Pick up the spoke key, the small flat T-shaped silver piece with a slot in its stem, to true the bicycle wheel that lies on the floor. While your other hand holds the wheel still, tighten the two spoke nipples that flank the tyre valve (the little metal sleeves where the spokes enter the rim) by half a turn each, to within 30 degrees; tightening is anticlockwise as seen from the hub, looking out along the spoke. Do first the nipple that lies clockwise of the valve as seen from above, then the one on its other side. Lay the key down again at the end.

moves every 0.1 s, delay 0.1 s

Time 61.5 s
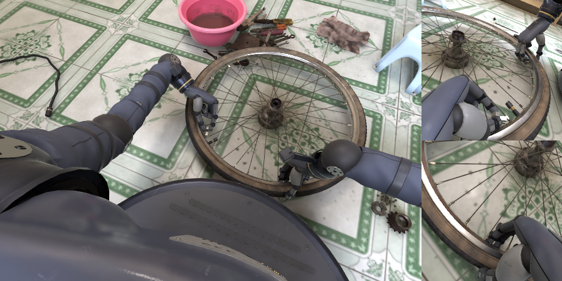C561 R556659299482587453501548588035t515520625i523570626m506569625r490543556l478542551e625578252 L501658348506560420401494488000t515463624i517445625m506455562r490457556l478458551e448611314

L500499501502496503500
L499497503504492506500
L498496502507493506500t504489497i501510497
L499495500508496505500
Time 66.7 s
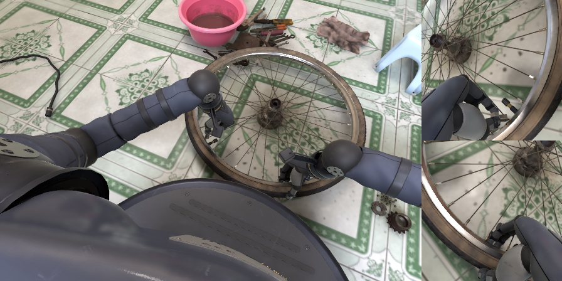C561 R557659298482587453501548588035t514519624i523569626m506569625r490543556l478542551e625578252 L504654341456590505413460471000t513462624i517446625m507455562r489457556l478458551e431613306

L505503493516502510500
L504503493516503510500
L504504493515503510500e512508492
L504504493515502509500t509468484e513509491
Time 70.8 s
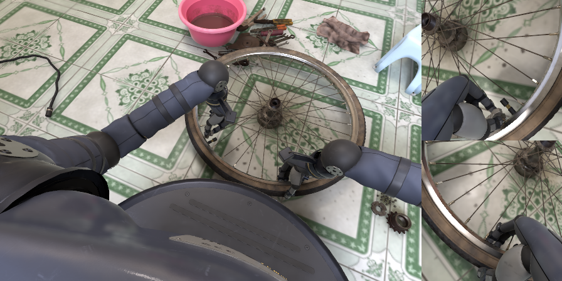C561 R556659299482587454501547588035t516520624i524570626m506569625r490543556l478542551e625579252 L503656343452585478421447469000t517463625i516444626m507456568r490458560l478459554e441616306

L497502506486490494500i501505499r500500501
L497502506486491494500l500500501
L496502505486491494500
L496502505486490495500
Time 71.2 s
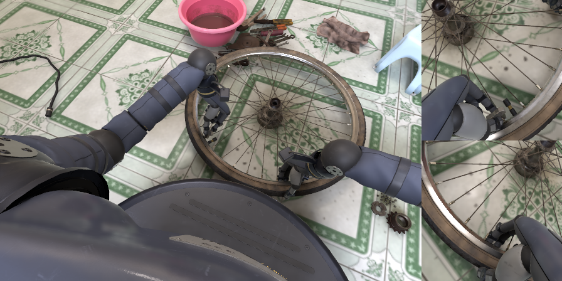C561 R556659299482587454501547588035t516520624i524570626m506569625r490543556l478542551e625579252 L502657344464581453421447469000t517464625i516445626m507456568r490459561l479460555e444616307

L496502505487490495500
L496502505487491495500
L496503504486491494500
L497503504486491494500
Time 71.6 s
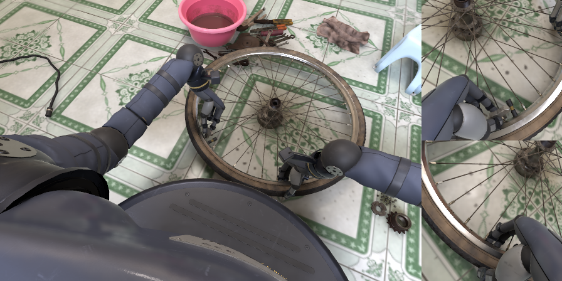C561 R556659299482587454501547588035t516520624i524570626m506569625r490543556l478542551e625579252 L501657346479571433421447469000t517464624i516444626m507456568r490458561l478460556e445615309

L496502505486491495500
L496502504487490495500
L499501500492491498500
L501499496497492501500
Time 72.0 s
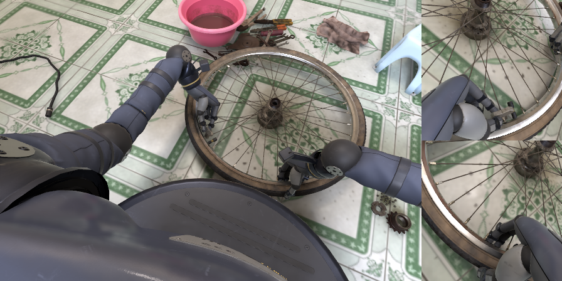C561 R556659299482587454501547588035t516520624i524570626m506569625r490543556l478542551e625579252 L501657347495556417421447468000t516464624i516444626m507456568r490459561l478460556e447614310

L501497495500492502500
L500499495501493502500
L500500497
L500500498499498501500
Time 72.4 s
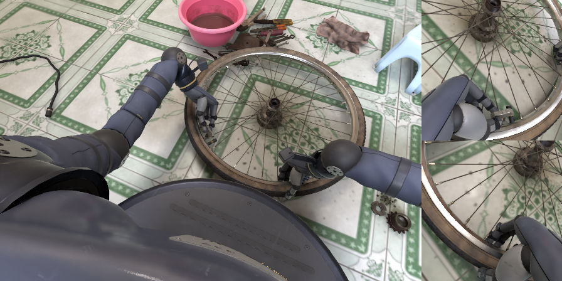C561 R556659299482587453501547588035t515520624i524570626m506569625r490543556l478542551e625578252 L501656346504555417426446460000t516464624i516444626m507456568r490458561l478460556e446616307

hold
L500501498
L500501498500500500500t499496499i501505498m500500501
L501501497502500502500
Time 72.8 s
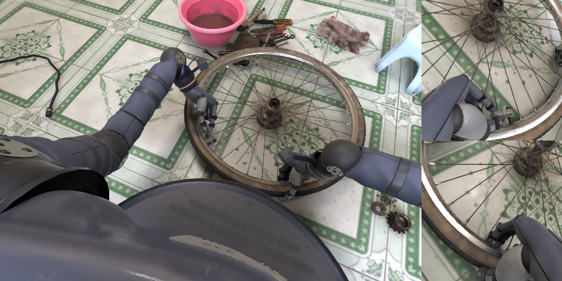C561 R556659299482587453500547588035t515520624i524570626m506569625r490543556l478542551e625579252 L501656346505555417427445459000t516464624i516444626m507456568r490458561l478460556e445617307

L501500496505500503500
L501499495505500503500
L501499496504499502500
L502499498502499501500
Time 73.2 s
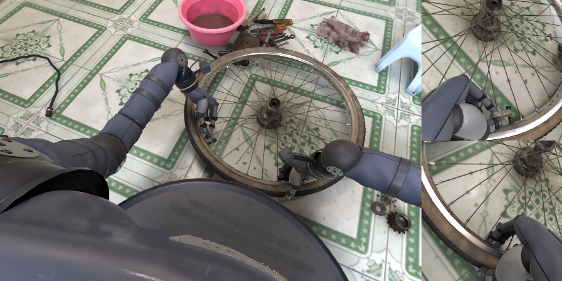C561 R556659299482587453500547588035t515520624i524570626m506569625r490543556l478542551e625579252 L501656345503560420429445456000t514464624i517445626m507456569r490458561l478460556e444618305

L501500499
hold
hold
L499501501495500498500t503492498i501508497
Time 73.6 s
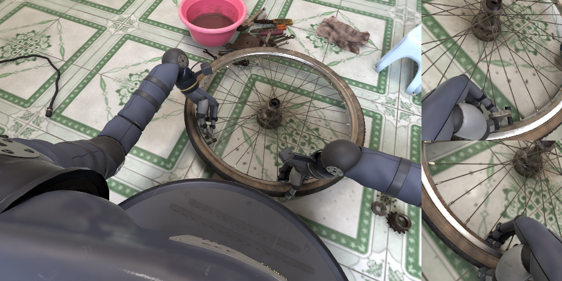C561 R556659299482587453501547588035t515520624i524570626m506569625r490543556l478542551e625579252 L502656345503562421430445455000t514464624i517445626m507456569r490458561l478460556e443618304

Rt505538487i497479493 L498502503490499496500t503487496i501512495m500500498r500500498l501500498
L499500503491499497500t503486495i502513495m500500497r500500497
L499498503494500499500t503488496i502512496m500500497l500499498
L500495502497500501500t503487495i502513495m500500497r500499497l500499498
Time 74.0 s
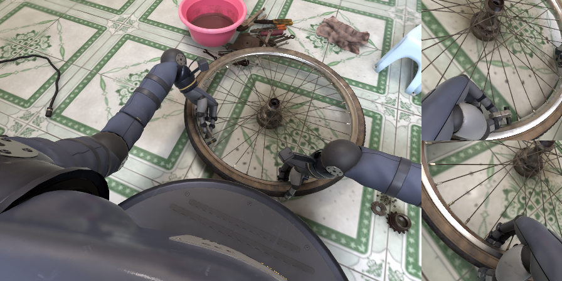C561 R556659299482587454500547588035t515520624i524570626m506569625r490543556l478542551e625579252 L502656345506553415428443460000t514463624i516445625m507456567r490459560l479460554e445617306

L500492502499500503500t503487496m500500497
L502488501502501505500t503489497i502511496l500499498e494496506
L503486499505501507500m500499498r500499499e489495505
L505489492510499506500t503488496i502511496e486501495
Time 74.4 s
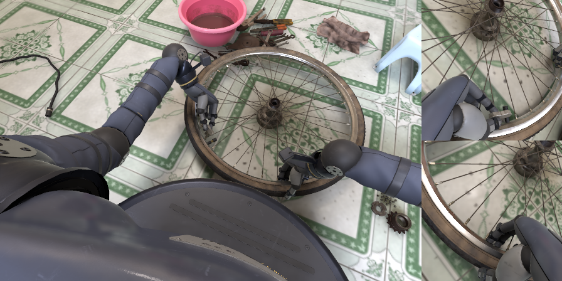C561 R556659299482587453500547588035t515520624i523570626m506569625r490543556l478542551e625579252 L502653346503552415430440461000t515463624i516445625m507456564r490458557l479458551e445615309

L507493486514498504500i502512496
L507495483516498503500
L507495483517497502500t502487496i502514495
L507495483516497502500
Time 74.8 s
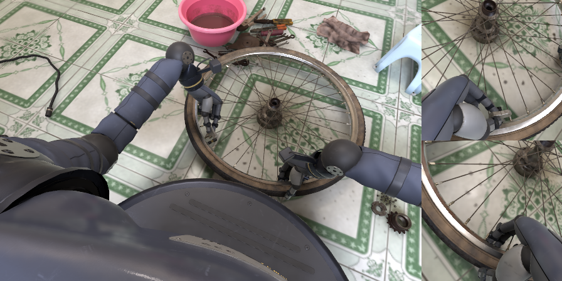C561 R556659299482587453501547588035t515520624i523570626m506569625r490543556l478542551e625578252 L504649341500568427436444448000t515463624i516445626m507455563r490457556l478458551e439617304

L507495482516497503500
L507495482516497503500t503487496
L507496483516497503500
L507497485516498504500
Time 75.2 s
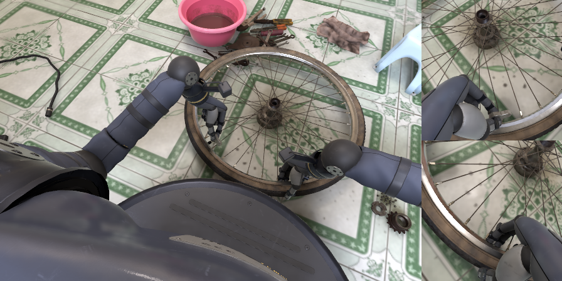C561 R556659299482587453501547588035t515520624i523570626m506569625r490543556l478542551e625579252 L507648334500584446441456432000t515463624i516445626m507455563r490457556l478458551e434620295

L506498486515498505500
L505501490514498508500
L505503494513499510500
L505504496513499511500
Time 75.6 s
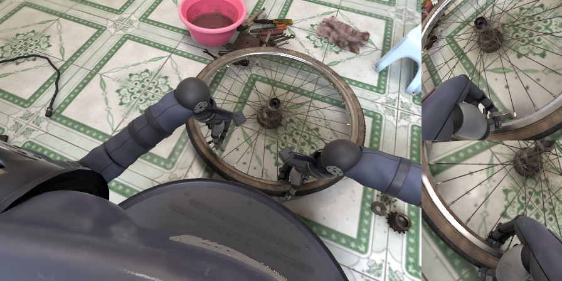C561 R556659299482587453501547588035t515520624i523570626m506569625r490543556l478542551e625579252 L510648329492595470447470420000t515463624i516445626m507455563r490457556l478458551e433622291

L504504496513499511500
L504504496513499511500
L504505496513498511500e515506495
L503506497513498511500e515506494
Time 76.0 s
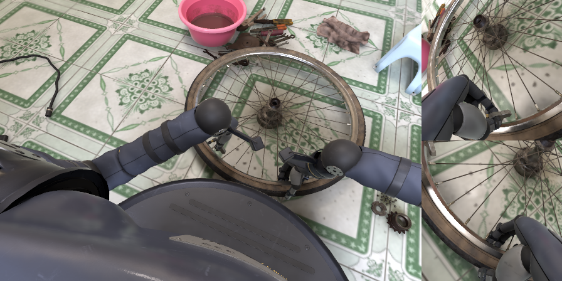C561 R556659299482587453501547588035t515520624i523570626m506569625r490543556l478542551e625579252 L511650328478597486452477415000t515463624i516445626m507455563r490457556l478458551e437623291

L502507498511499510500
L501504500507500506500
hold
hold
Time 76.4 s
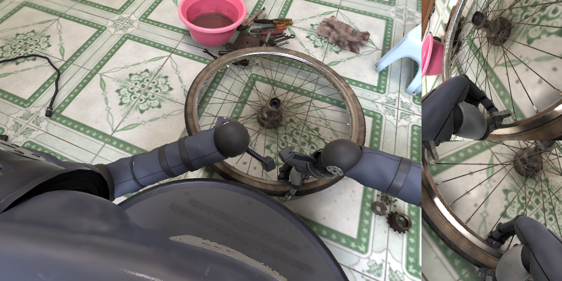C561 R556659299482587454501547588035t515520624i523570626m506569625r490543556l478542551e625578252 L511652328465594501457485411000t515463624i516445626m507455563r490457556l478458551e442624290

L498500503500498498500
L496500506500497496500
L497500504
L498500502
